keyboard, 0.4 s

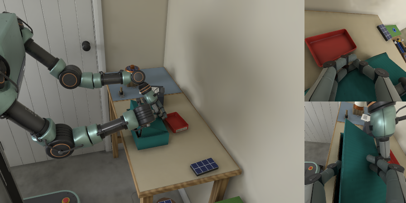R -17 723 928, -4 66 75, 93 -24 26, 61, tips 0 -40 145, 12 34 146, -12 42 146. L 85 759 993, 56 73 -38, -17 -34 -92, 0, tips 0 4 143, 12 -5 146, -12 -4 146. Base. Camera 836, 2 56 83, 100 -4 0

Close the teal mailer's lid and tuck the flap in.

R> a7 f6 s2 i1 q1 l2 x13 thumb 0 2 -1 L> thumb 0 1 0 index 0 1 0
